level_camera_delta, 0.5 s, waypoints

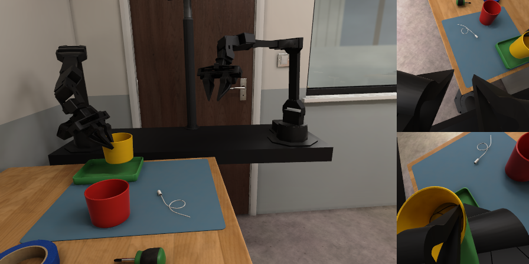R -273 234 700, 58 81 -11, -21 2 -98, 5. L 48 112 798, -22 85 -47, -87 5 50, 30. Camera 343, -1 27 96, 100 3 0

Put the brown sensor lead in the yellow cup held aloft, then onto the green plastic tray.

R472518498501504501495 L500500500500500500500
